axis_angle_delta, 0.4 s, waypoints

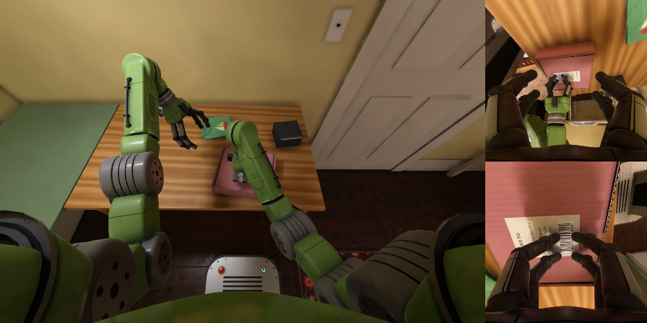R 461 2 80, 0 0 -100, -99 17 0, 16, tips 18 -16 146, 18 16 146, -18 16 147, -18 -16 146. L 547 168 227, -16 -44 -88, 94 -33 0, 90, tips 18 53 147, 18 -53 147, -18 -53 146, -18 53 147. Base. Head 0 57. Camera 104 1 740, 54 0 -84, 0 -100 0

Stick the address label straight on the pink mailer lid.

right position: 0.0 0.0 -0.7; rotation: 0.77 -0.64 -0.08 0.1; gripper: 1.7; index: 0.0 0.0 0.0; middle: 0.0 0.0 0.0; ring: 0.0 0.0 0.0
left position: 0.0 0.0 0.0; gripper: 9.0; thumb: 0.0 0.0 0.0; index: 0.0 -0.1 0.0; middle: 0.0 0.0 0.0; ring: 0.0 0.1 0.0
base: 0.0 0.0 0.0
head: 0.1 0.0
